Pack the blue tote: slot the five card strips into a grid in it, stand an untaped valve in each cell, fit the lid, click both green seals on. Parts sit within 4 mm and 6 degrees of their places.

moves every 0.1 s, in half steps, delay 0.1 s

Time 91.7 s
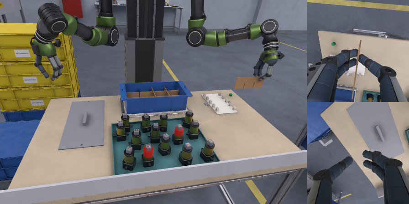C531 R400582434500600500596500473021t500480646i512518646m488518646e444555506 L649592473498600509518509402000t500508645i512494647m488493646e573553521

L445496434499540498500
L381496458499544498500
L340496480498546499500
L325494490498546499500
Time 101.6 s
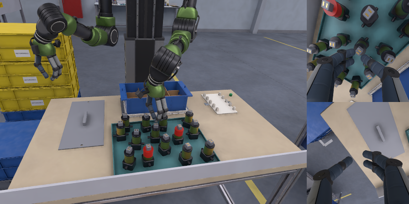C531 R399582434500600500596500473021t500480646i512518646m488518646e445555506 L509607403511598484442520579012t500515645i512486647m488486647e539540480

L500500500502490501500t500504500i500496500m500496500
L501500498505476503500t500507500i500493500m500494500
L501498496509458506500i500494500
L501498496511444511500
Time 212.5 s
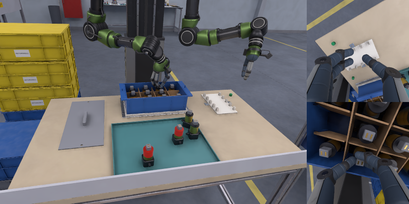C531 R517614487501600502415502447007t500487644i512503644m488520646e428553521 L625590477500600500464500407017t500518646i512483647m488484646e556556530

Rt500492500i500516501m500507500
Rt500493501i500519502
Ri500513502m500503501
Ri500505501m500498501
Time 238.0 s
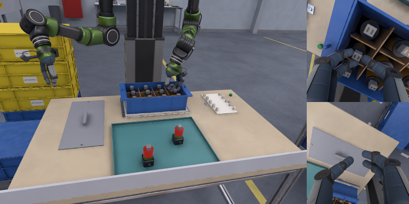C531 R399590435500600500433500574017t500482646i512517647m488517647e445556509 L535614478512599506417514447009t500516643i512483646m488495644e563548567

R506504502498484501500 L502468501
R510510501492466506500t500497500 L519446493500496500500
R516514502487444511500 L552428475499490502500t500498499
R520520503483430518500 L592428458499486502500t500498499i500499500m500492501
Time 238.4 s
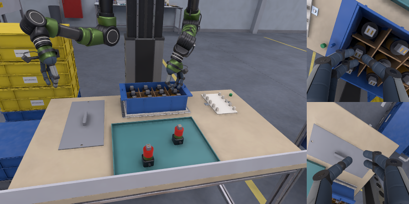C531 R401591435497600496423500563023t500479646i512520647m488520647e445556509 L538608476512599506417513445010t500517645i512484646m488495644e561548567

R522522504477422523500 L625444444499480504500t500499500i500499501m500490502
R524522504476420529500 L643462437497478503500t500501501m500490502
R524522502475420533500 L654476434497476503500t500502501
R524522502476422535500 L660480437497476503500m500496501
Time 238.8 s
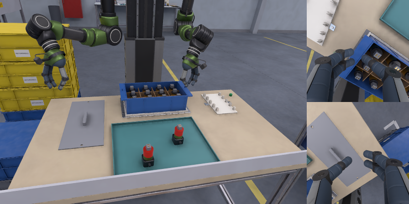C531 R404595435488597481404493525024t500479646i512520647m488520647e449555514 L558600467509599506424510436016t500517645i512483647m488485646e548551558

R525522500480422536500 L665482447497474503500
R522522502484424537500 L669480465497470503500
R524522502490424537500 L671478488495468503500
R522522502494424538500 L669476512495464503500
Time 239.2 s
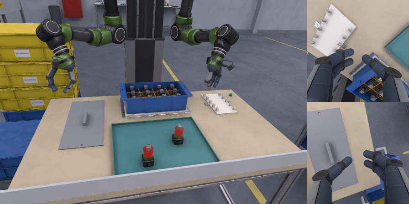C531 R407598434480591465405474486024t500479646i512520647m488520647e453555519 L584597460505600505435507425017t500518645i512483647m488483646e547555542

R522522502498424537500 L664474536493464502500
R520522501500426537500 L659474557495462503500
R520522501505426536500 L650474573493462502500
R520522501507428537500 L635476582495464503500
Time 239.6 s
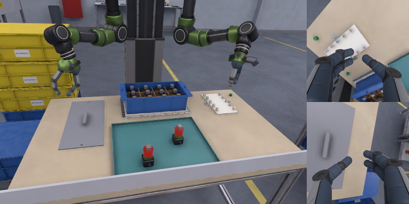C531 R410602434478587456422458454024t500479646i512520647m488520647e454554522 L607594465502600503449503414017t500518645i512483647m488483646e550555534

R520522501511428536500 L610480577495470503500
R518522501514428533500 L578484562498478501500
R518522501519426530500 L543490539
R519522499521426529500
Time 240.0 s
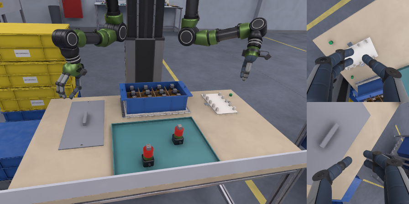C531 R414606434480586453460449424024t500479646i512520647m488520647e453554525 L625591477500600500463500407017t500518645i512483647m488483646e556556530

R517522498524426527500 L504498507
R518522496526426528500
R517522498526424526500
R519520499527424522500
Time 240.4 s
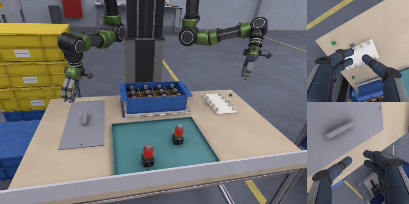C531 R417609433485590458502458409024t500479646i512520647m488520647e450555523 L625590477500600500464500407017t500518645i512483647m488483646e556556530

R519520499530422518500
R519520497533422515500
R519522497534420511500
R519522497537420510500
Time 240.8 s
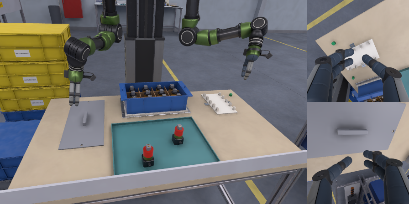C531 R420613433493595469544476414024t500479646i512520647m488520647e448555519 L625590477500600500464500407017t500518645i512483647m488483646e556556530

R518522496536418505500
R519522497534416503500
R519522497531416500500
R519522499527414501500
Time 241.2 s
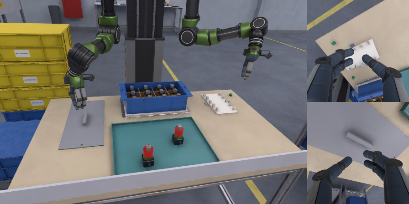C531 R424617432501599487579491439024t500479646i512520647m488520647e447555515 L625590477500600500464500407017t500518645i512483647m488483646e556556530

R519524499521412499500
R521524499515410500500
R521524499511410499500
R521522499504416499500
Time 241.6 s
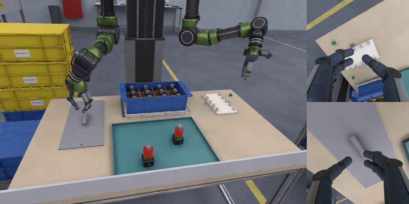C531 R427620432504600497597495477024t500479646i512520647m488520647e446555515 L625590477500600500464500407017t500518645i512483647m488483646e556556530

R516518500502428499500
R512514501500446500500
R506508502500468500500
R502504501498484499500
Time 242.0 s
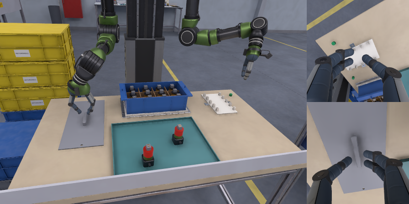C531 R429623432505600501598495517024t500479646i512520647m488520647e446555519 L625590477500600500464500407017t500518645i512483647m488483646e556556530

hold
hold
hold
hold
hold
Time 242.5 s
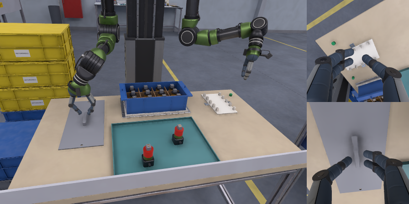C531 R430623431505600501598495519024t500479646i512520647m488520647e446555520 L625590477500600500464500407017t500518645i512483647m488483646e556556530

hold
R497500503
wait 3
R497512503
R497526503
R495538503
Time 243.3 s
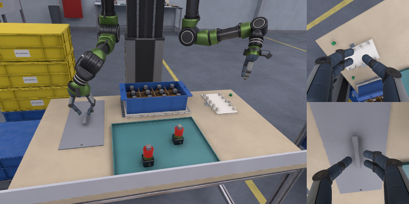C531 R429625432505600501598495519024t500479646i512520647m488520647e446555520 L625590477500600500464500407017t500518645i512483647m488483646e556556530

R498542501
R498538501
R499532502
R499520502
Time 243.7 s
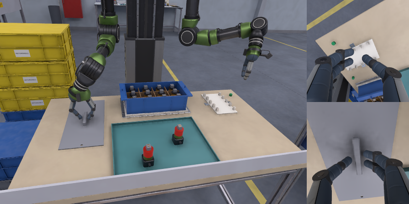C531 R429631432505600501598495519024t500479646i512520647m488520647e446555519 L625590477500600500464500407017t500518645i512483647m488483646e556556530

hold
hold
hold
Rt500504500i500495500m500495500
Rt500505500i500494500
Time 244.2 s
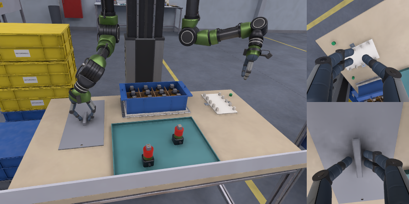C531 R429632432505600501598495519023t500479645i512520647m488520647e446555518 L625590477500600500464500407017t500518645i512483647m488483646e556556530

Ri500494500m500495500
Rt500505500i500494500m500494500
Rt500505500i500497499m500495500
Ri500499499m500499499
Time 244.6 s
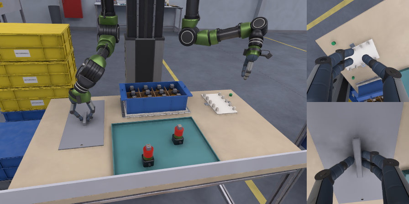C531 R429632431505600501598495519013t500484645i512515647m488515647e446555518 L625591477500600500464500407017t500518645i512483647m488483646e556556530

Rt500503499i500494498m500496498
Rt500513494i500487495m500488495
Rt500521488i500480491m500480491
Rt500524487i500478490m500479491
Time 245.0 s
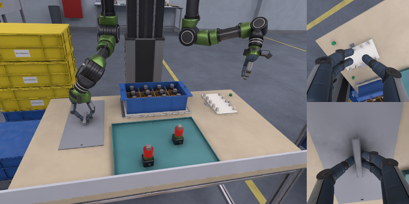C531 R429633432505600501598495519009t500487645i512513647m488513646e446555518 L625591477500600500464500407017t500518645i512483647m488483646e556556530

hold
Rm500480491
R499496504
R499474502
R498446501
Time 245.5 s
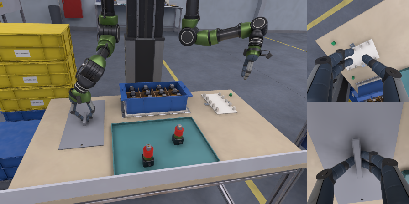C531 R429632432505600501598495519008t500487644i512512646m488512646e446555519 L625590477500600500464500407017t500518645i512483647m488483646e556556530

R498402499
R501370502
R514348508500492500500
R536350520500480500500
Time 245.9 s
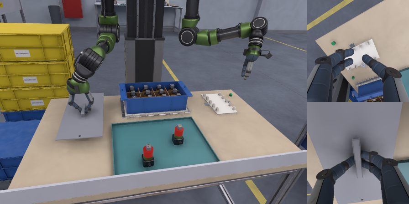C531 R429615432505600500598495520008t500487644i512512646m488512646e446555521 L625590477500600500464500407017t500518645i512483647m488483646e556556530

R573384538502460501500
R607424556502440501500
R633462569502426501500
R645484576501418498500
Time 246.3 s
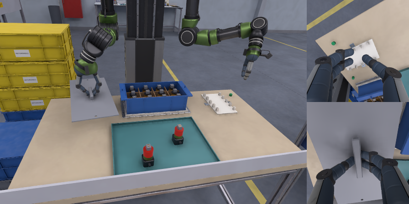C531 R443600439504600502589496545008t500487644i512512646m488512646e443553530 L625590477500600501464501407017t500518645i512483647m488483646e556556530

R649494577501414498500
R651500578501414498500
R649500577501414498500
R652502576501414498500
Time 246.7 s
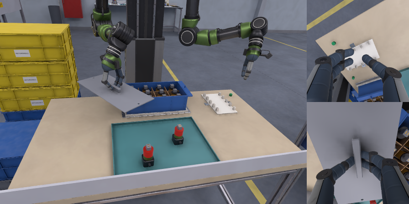C531 R467599451502600504559496580008t500487644i512512646m488512646e430551535 L625590477500600500464500407017t500518645i512483647m488483646e556556530

R651500578501414496500
R653500576501414496500
R651500578501414496500
R648504575501418498500
